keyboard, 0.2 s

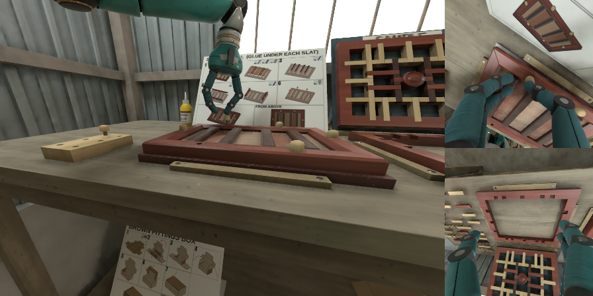R 428 -107 87, 24 94 24, -95 17 26, 126, tips 0 -75 146, 12 74 147, -12 74 147. L -4 16 421, -12 99 -6, 96 13 26, 18, tips 0 18 145, 12 -17 146, -12 -17 147. Base. Head 14 17. Camera 95, 0 30 96, 100 0 0

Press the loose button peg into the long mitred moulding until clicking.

L> f9
